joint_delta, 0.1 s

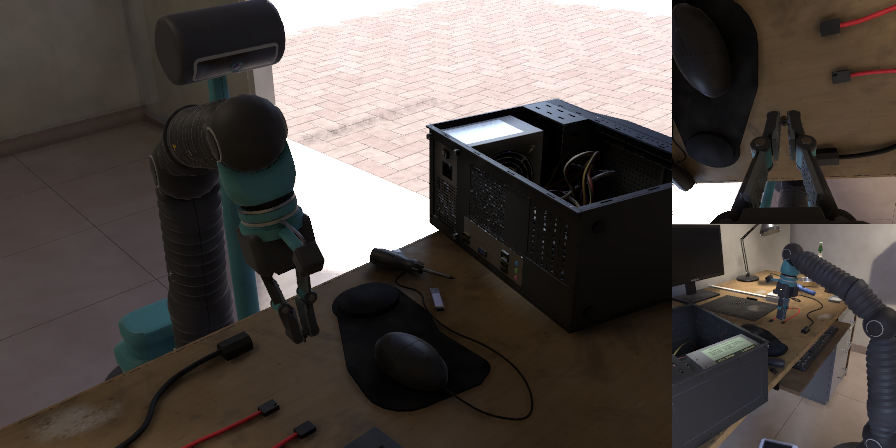R joints 13 6 66 7 102 -3, 517 -80 67, 13 9 -99, -15 -98 -11, 7. Torso joints 91. Camera 1111 -455 546, -72 53 -45, 61 79 -6

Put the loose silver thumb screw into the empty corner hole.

R521447562634495457493
